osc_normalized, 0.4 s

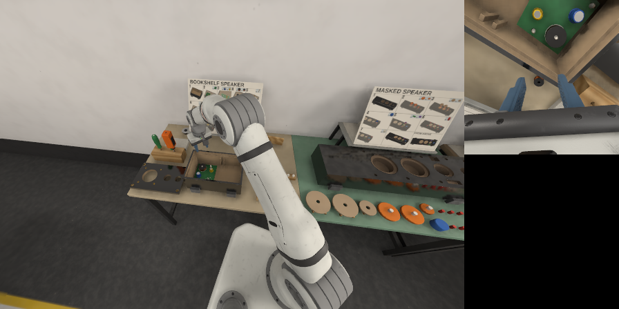R 463 531 161, 7 9 -99, -81 59 0, 48. Base. Head 20 51. Camera -6 177 806, 58 22 -78, 35 -94 0

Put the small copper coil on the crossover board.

[0.235, 0.237, -0.115, 0.002, 0.008, -0.408, 0.12, 0.000, 0.000, 0.000, 0.000, 0.000]
